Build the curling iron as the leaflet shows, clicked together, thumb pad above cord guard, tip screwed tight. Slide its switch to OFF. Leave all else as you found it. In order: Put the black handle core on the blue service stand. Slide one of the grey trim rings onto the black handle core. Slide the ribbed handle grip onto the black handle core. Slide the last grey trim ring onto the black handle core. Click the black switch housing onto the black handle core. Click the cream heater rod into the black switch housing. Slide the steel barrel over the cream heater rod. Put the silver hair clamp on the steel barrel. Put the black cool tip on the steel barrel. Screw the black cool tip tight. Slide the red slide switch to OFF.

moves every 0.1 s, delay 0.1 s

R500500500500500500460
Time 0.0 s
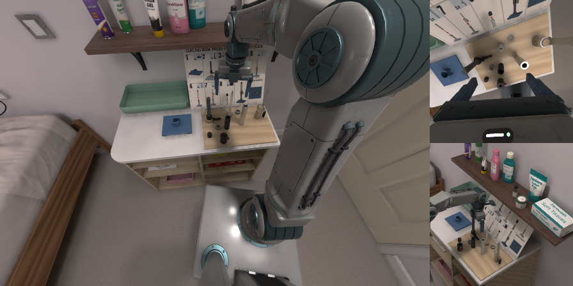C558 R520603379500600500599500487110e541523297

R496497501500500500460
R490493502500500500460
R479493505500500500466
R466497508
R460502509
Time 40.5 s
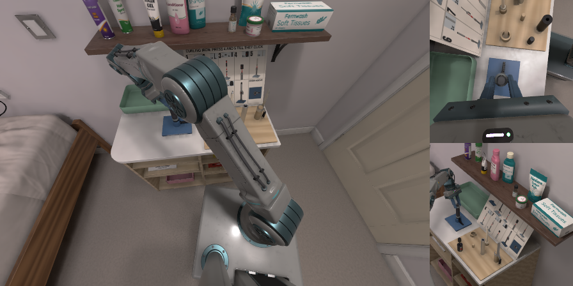C557 R454617379539591512531499405027e493546312

R500500500500500500517
hold
hold
hold
R500494500
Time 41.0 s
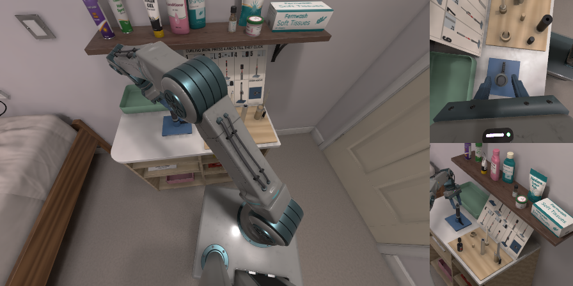C558 R454617379539591512531499405044e493546312

R501480501
R502468500
R506466498
R511474496500496501500
R520485493499487502500
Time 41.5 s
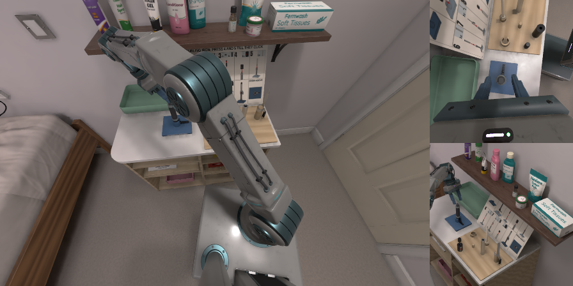C558 R455605378539591513532500405044e495544311

R527497489498479504509
R530507488497472505500
R529513488497468505500
R528516488496467505500
R526516488495466504500
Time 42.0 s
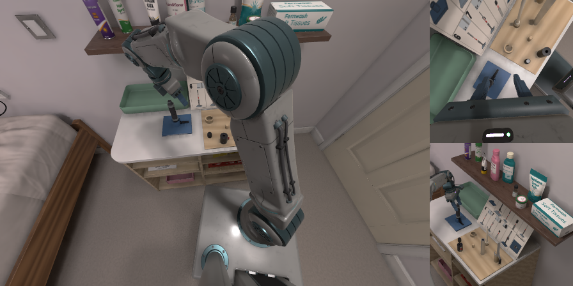C557 R469606373523595523571500430053e513529299

R524515489494466504500
R523515489494467503500
R523515489494467502500
R523514488493466501500
R524514488493466500500
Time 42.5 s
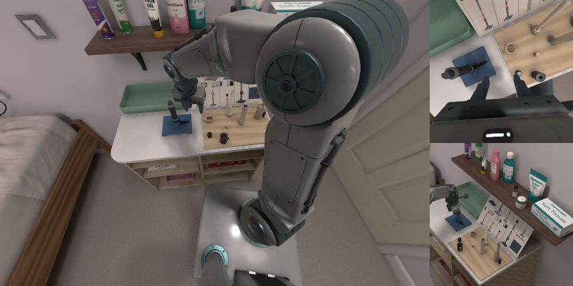C557 R482615366503598521599501485053e528522291

R525515487493466499500
R526516487493467498500
R528516487494467498500
R530517486494466497500
R532517485494467496500
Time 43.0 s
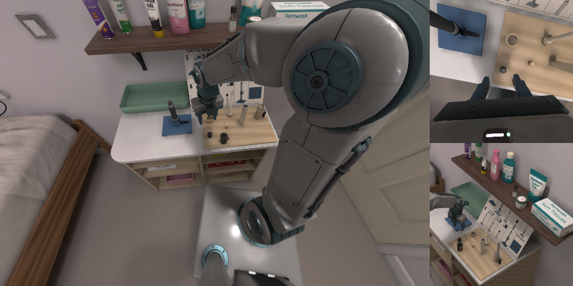C558 R496623359496600508589500545053e535521288

R533518485495470496500
R532517486496475496500
R526514489498484497500
R518510493499492498500
R509505496
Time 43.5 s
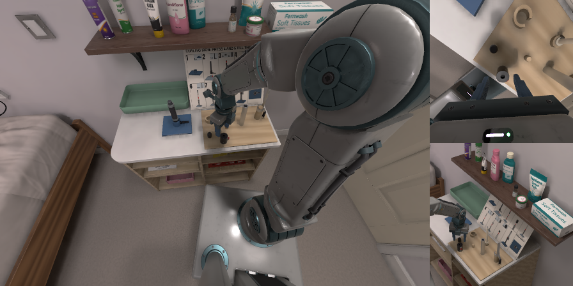C558 R512632352500600500562500579053e538521287

hold
hold
R500510500
R500521500
R500525501
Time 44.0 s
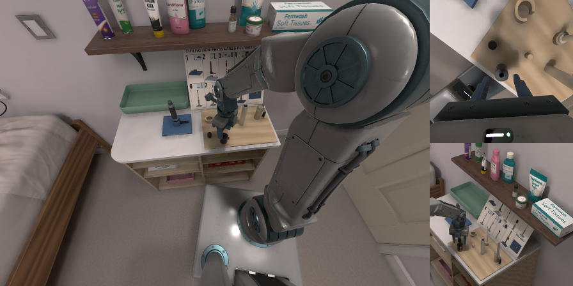C557 R513636352500600500561500579053e538521288

R500523500
R500519499
R500513500
R500506500
R500502500
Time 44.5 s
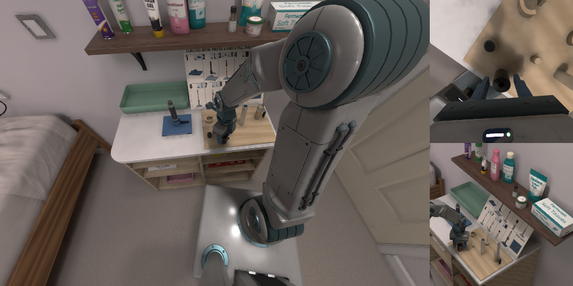C558 R513646352500600500561500579053e536523296

hold
R500500500500500501460
R500500500500500501460
R500500500500500500464
R500500500
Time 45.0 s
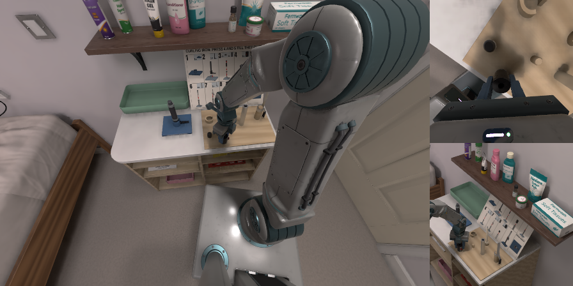C558 R513646352500600500561500579035e536523296

hold
hold
R500487500
R499473501500501500500
R493463503501503500500
R484460508500505500500
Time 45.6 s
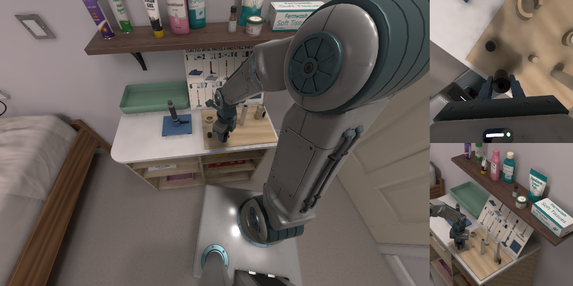C557 R513640352500600500561500579035e537522292

R471459513500513500500
R461462517500521500500
R456469519500527500500
R456474520500531500500
R458477519500533501500
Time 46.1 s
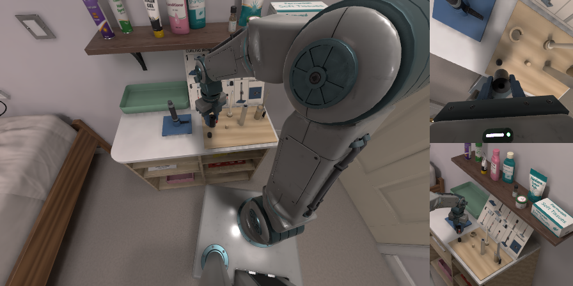C557 R497620359500600501582499558035e535522290

R460478518500533501500
R460478517500533500500
R459478518500533500500
R459478518500532501500
R459477519500530501500
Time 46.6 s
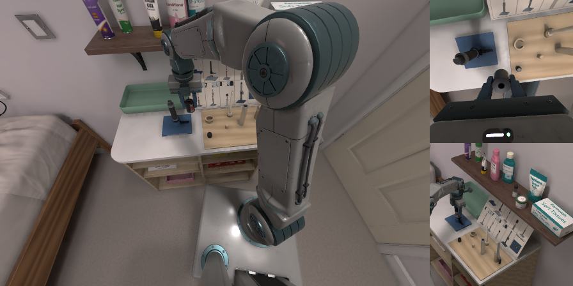C557 R475608369501600500600499500035e525526301

R461479517501524500500
R467482515501518500500
R475486511500511500500
R482490508500506501500
R490495505
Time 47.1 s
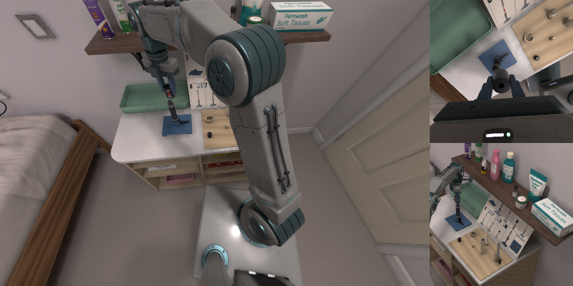C558 R456597377501600500592499461035e513535311

hold
hold
hold
R500510499
R500520499500499499500
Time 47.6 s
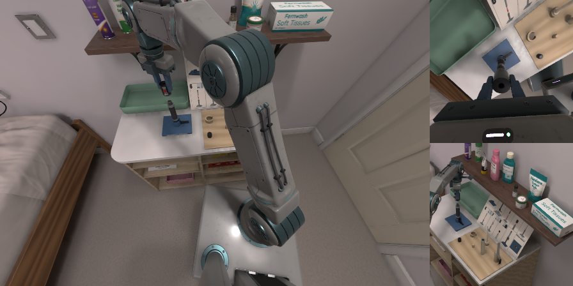C558 R453596379500600500592500460035e511536312

R500522500
R500517500
R500511500
R500507500
R500504500
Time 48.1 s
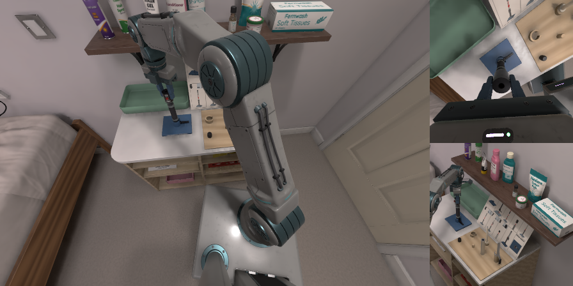C558 R453605379501600500592499461035e510537313

R501504500
R500507500
R500509500
R500510500
R501510500
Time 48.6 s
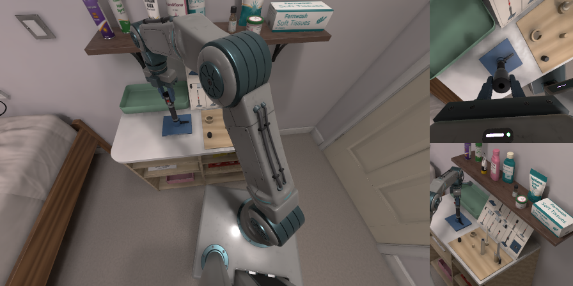C558 R453609379501600500592499461035e510537313

R501512500
R500514500
R500514500
hold
R500510501
R500507501
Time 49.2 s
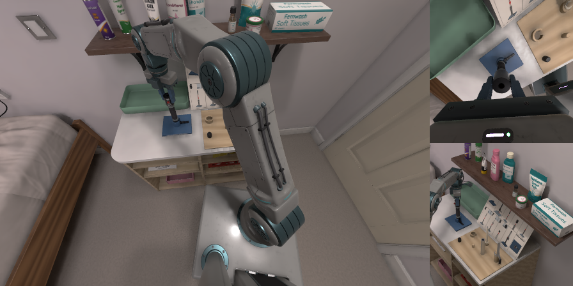C557 R453610379500600501592500461035e510537314

R501504500
R501502500
hold
hold
hold
R500500500500500500500
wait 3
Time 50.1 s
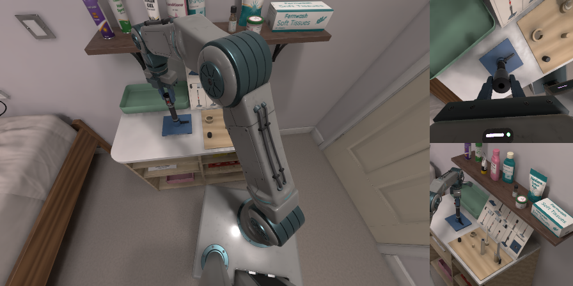C558 R453610379500600500592500461035e510537313

R500500500500500500516
hold
hold
hold
R501494500
R501481500
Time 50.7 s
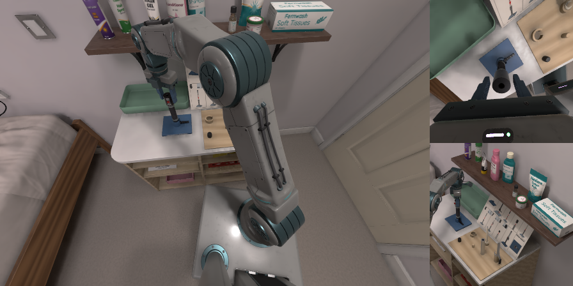C558 R453610379500600500592500461051e510537313

R502470500
R503467501
R510472502
R521481505
R534490508499500500483
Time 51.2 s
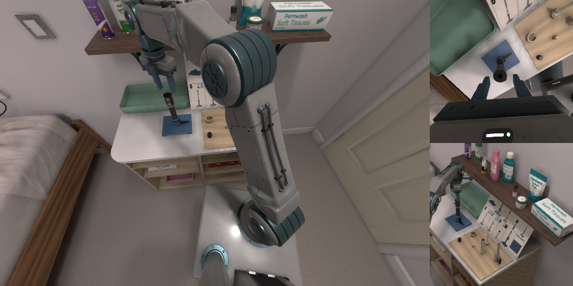C558 R455596379500600500592500461051e512535312

R547499511
R555505513
R559508513
R560510513
R560511514
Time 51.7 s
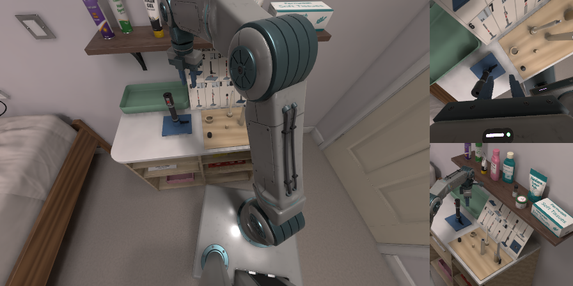C558 R480596385500600500592500461034e523530309

R558511514
R556511513
R551509512500501499500
R544508510
R535507508
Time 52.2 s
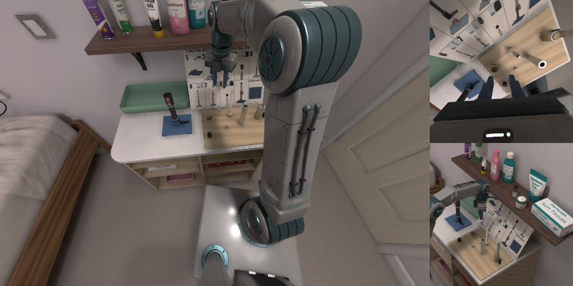C557 R510601392500600499592500460034e533528308

R527505506
R518503504
R509502502
hold
hold
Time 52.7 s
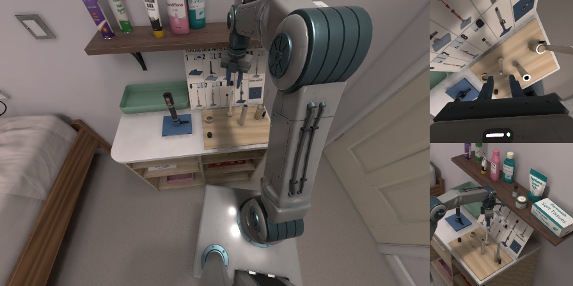C558 R523604394500600499592500460034e537529310

R499511500
R498523501
R498531501501499500500
R499532500
R500530499
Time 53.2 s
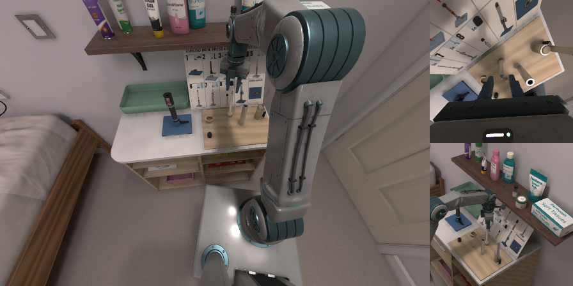C558 R523612395500600500592500460034e536530311

R500528500
R500522500
R501515500
R501507500
R500502500
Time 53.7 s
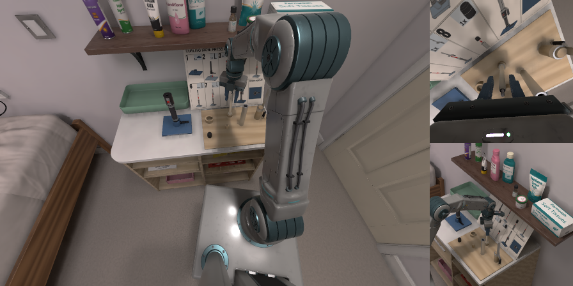C558 R523625395501600500592500461034e536532315

hold
R500500500500500501466
hold
hold
hold
